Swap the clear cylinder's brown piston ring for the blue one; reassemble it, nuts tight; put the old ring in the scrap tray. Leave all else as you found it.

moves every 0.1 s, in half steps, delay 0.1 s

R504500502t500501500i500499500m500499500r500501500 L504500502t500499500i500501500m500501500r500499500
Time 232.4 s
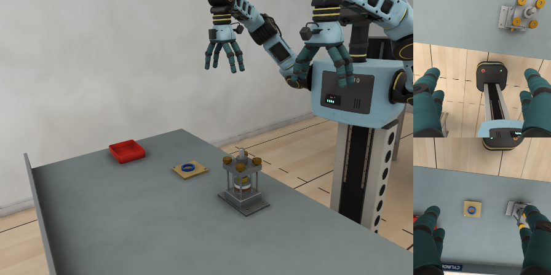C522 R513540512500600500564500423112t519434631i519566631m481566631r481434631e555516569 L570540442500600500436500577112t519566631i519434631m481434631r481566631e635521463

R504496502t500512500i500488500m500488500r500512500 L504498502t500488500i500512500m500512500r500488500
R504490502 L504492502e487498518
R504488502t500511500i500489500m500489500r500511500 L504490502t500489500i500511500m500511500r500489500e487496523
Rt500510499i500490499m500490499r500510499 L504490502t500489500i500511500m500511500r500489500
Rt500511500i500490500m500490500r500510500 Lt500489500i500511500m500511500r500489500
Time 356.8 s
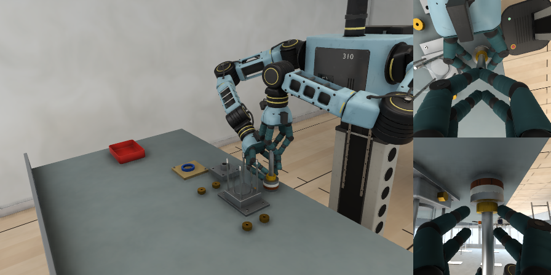C522 R542615464536557426590500544036t518476631i519528632m481525631r481475631e519560577 L546595461498600501595501531000t518502629i519491631m481494631r481506631e603559412

R504502515i500490498
R560502531
R576502527i500490498
R538498498i500499500
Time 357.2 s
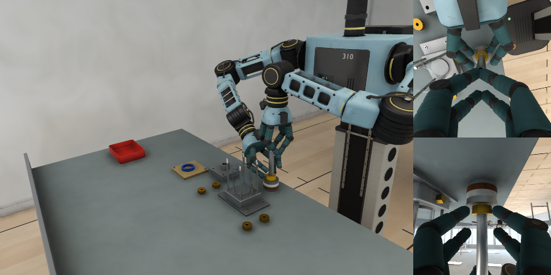C522 R545616468536557426590500544029t518475632i519520630m481525631r481475631e519559579 L546595461499600501595501530000t518502629i519491631m481494631r481506631e603559412

R504500473i500504501
R499500464t500508499i500506501r500506499e489498464
R507500466t500509498e490500464
R517500475t500510498r500501500
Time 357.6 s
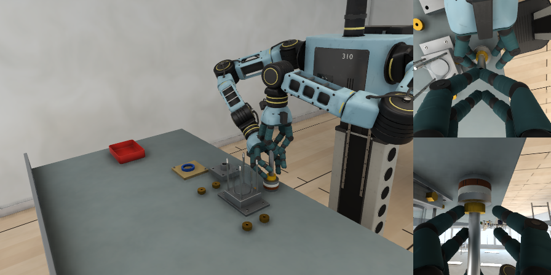C522 R547615465535557426590501543036t519470632i519522631m481525631r481475631e518558578 L546595461499600501595501530000t518502629i519491631m481494631r481506631e603559412

R522502482t500510498
R528500489t500510498
R497500483t500511498
R439502466t500512498
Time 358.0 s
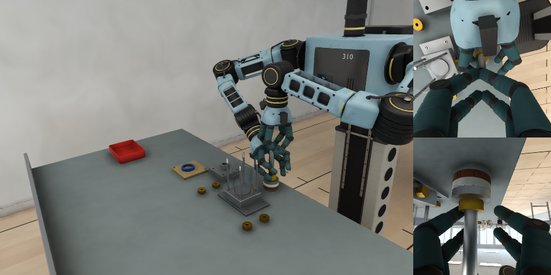C522 R550615462536557426590501544037t519471632i519524631m481525631r481475631e517558574 L546595461499600502595501530000t518502629i519491631m481494631r481506631e603559412

R424500473t500511498
R461498499t500503499
R498498523t500495501
R507500532t500493502i500489499
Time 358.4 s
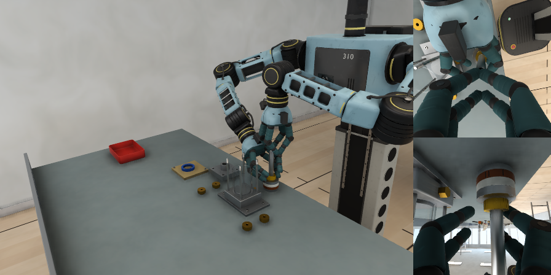C522 R543615459536557426590500544035t519482630i519533632m481525631r481475631e518560572 L546595461498600501595501530000t518502629i519491631m481494631r481506631e603559412

R497502530t500494501i500488498
R487502523i500489498
R480500515t500499500i500490498
R476500508i500490497
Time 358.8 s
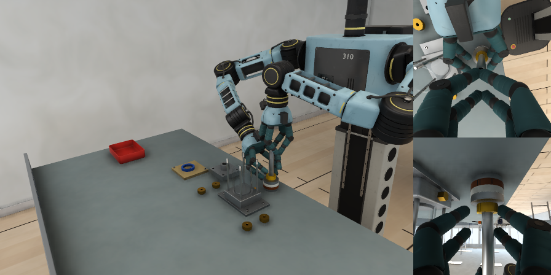C522 R542615464536557426590500544036t519476631i519528632m481525631r481475631e518559576 L546595461498600501595501530000t518502629i519491631m481494631r481506631e603559412

R473500509i500490497
R474500517i500489497
R487500523i500489497
R513502524m500495499
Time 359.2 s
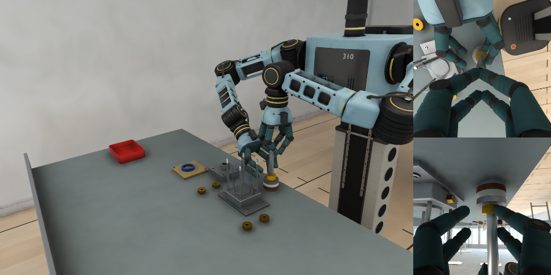C522 R539615467536557426590500544031t519475631i519522630m481530632r481475631e519559579 L546595461498600501595501531000t518502629i519491631m481494631r481506631e603559412

R527502517i500501501m500493498
R524502509i500506502
Ri500507502m500499500
R504500500
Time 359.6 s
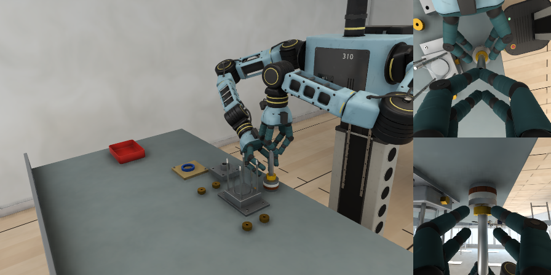C522 R542615470536557426590500544029t519475631i519521630m481524631r481475631e520559582 L546595461499600501595501530000t518502629i519491631m481494631r481506631e603559412

hold
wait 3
R497502496
R497504496
R497504496
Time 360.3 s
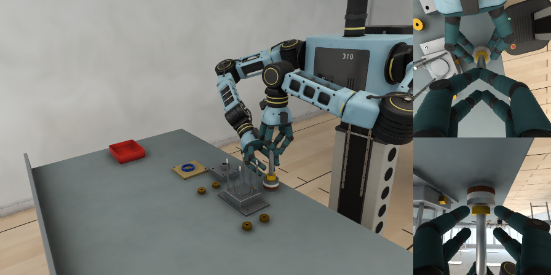C522 R542615470536557426590500544033t519475631i519524631m481524631r481475631e520558582 L546595461499600501595501530000t518502629i519491631m481494631r481506631e603559412

hold
hold
R503500488
R509500477
